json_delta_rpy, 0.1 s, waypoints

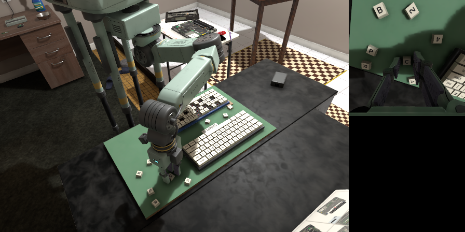R 659 -384 36, 0 0 -100, -9 100 0, 28. Base. Camera 950 -620 635, -51 51 -69, 77 63 -10

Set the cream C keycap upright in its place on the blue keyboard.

{"arm": {"position": {"x": 0.4, "y": 0.5, "z": 0.7}, "grip": 0.10}, "base": {"forward": -0.4, "left": 0.4, "turn_left": 0.0}}
